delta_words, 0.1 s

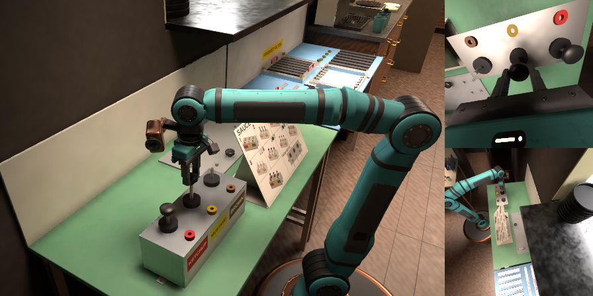R -71 640 835, 0 100 0, -49 0 -87, 38. Base. Camera 1666, 2 54 84, 100 -3 0

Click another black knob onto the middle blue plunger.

R down 21 close 38 B500500500
